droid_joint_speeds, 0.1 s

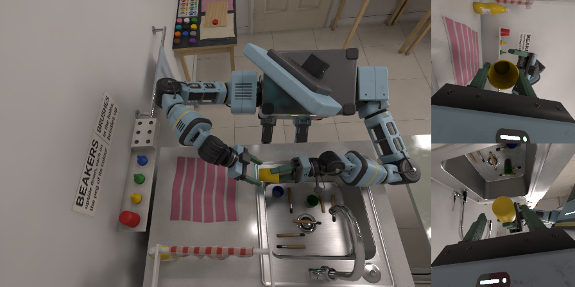R joints -1 119 47 116 153 -52 119, 442 -180 1132, 12 76 -64, -99 2 -17, 76. L joints 100 24 -66 121 47 -29 112, 445 -124 1116, 25 -97 -4, -17 -9 98, 54. Torso joints 375. Base. Camera 743 -216 1975, -44 -14 -89, -9 99 -11

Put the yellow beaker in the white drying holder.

[-0.28, 0.10, 0.15, 0.11, -0.14, 0.27, 0.10, 0.31, -0.03, 0.00, -0.01, 0.00, -0.01, 0.01, -0.01, 0.53, 0.008, 0.000, 0.000, 0.00]
